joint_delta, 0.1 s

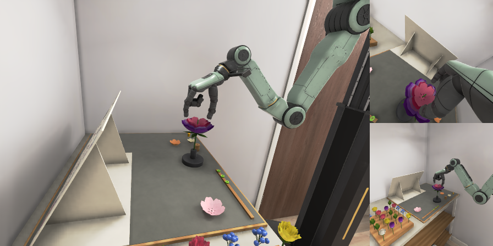R joints -14 14 121 5 -94 -5, 595 171 219, 7 2 -100, 92 37 7, 49, tips 20 9 149, 20 103 150, 8 52 89, -13 48 79. Torso joints 745. Base. Camera 577 836 391, 9 -95 -31, -99 -13 9

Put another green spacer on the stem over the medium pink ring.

R497536483495438503501t500500500i500500500m500500500r500500500 B500500500
